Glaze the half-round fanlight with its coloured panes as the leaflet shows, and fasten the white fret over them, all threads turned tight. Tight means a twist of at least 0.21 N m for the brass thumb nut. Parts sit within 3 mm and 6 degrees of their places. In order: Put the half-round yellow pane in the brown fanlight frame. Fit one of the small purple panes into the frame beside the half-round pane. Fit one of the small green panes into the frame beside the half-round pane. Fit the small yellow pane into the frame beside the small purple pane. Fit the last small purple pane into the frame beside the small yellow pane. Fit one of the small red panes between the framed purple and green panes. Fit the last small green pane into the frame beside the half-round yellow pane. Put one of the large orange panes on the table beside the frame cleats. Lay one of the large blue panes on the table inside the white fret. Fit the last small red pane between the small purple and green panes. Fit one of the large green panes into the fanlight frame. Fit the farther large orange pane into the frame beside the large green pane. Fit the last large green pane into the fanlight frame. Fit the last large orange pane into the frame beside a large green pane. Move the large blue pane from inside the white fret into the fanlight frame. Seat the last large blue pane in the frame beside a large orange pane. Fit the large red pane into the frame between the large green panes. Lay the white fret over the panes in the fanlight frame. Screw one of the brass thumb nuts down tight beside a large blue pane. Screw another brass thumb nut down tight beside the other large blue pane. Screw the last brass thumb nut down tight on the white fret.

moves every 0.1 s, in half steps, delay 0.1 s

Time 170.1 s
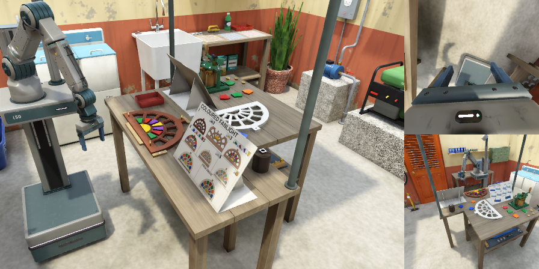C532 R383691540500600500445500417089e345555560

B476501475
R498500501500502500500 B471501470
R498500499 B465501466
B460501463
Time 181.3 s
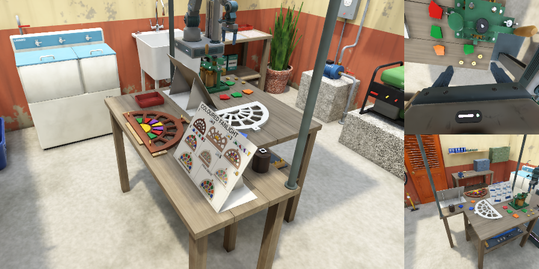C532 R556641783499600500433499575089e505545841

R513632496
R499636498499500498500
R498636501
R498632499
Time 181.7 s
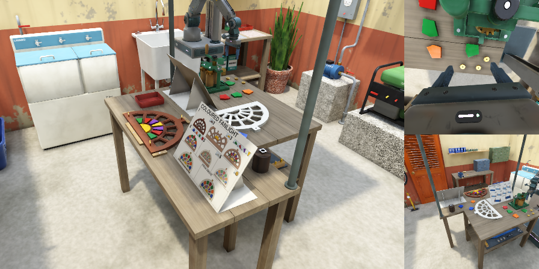C532 R559668782500600500434499575089e512556831

R499624498
R499610498
R498594501
R498576501
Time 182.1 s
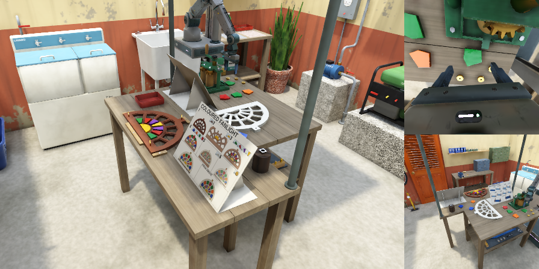C532 R559693782500600501434499575089e518569823

R500558500
R500534500
hold
hold
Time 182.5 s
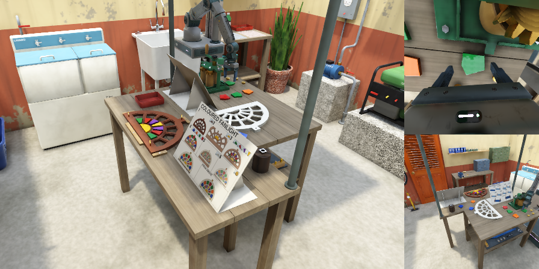C532 R559703782500600500434500575089e520575821

hold
hold
hold
R502512506
R504524511
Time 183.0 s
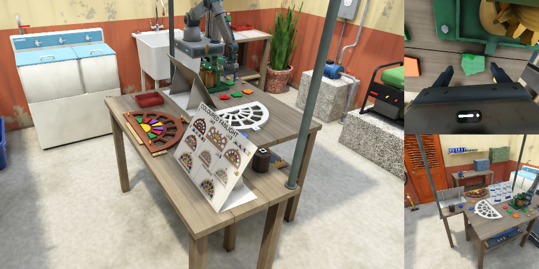C532 R559703782500600500434500575089e520575821

R504534511
R500534506
R498530501
R498520499
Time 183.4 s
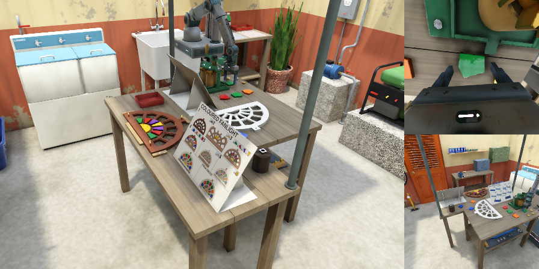C532 R559709784500600500433500575089e522579820

R500510500
hold
R500500500
R500500500500500500466
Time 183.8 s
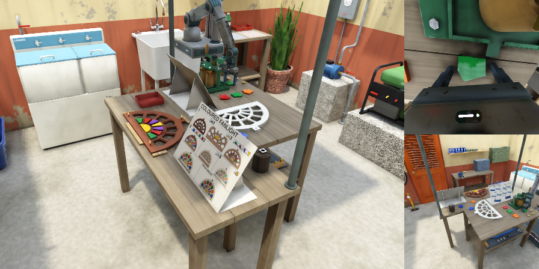C532 R559711784500600500434500575089e523580819

hold
hold
hold
hold
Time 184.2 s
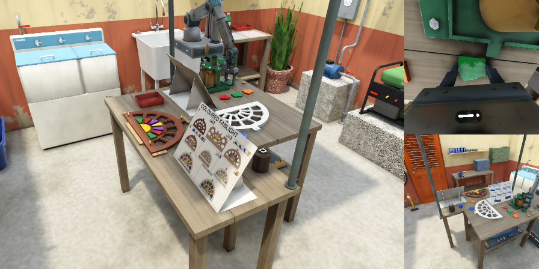C532 R559711784500600500434500575066e523580819

hold
R499478502
R497454505500498500500
R492428521500492500500
R482422543500484500500
R472434571500476500500
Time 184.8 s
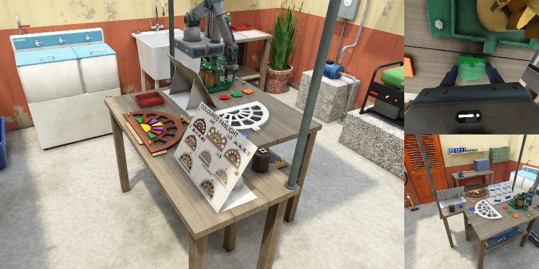C532 R558702787500600500431500572066e519569824

R464454595500472500500
R460476607501468502500e482442543
R458490609501466502500
R455498606501464502500
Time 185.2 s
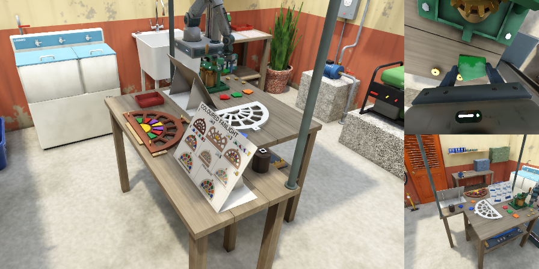C532 R551693806500600499418500557066e516556833

R452498603500462500500
R438496590502460499500
R422492574502460501500
R405488546501460502500
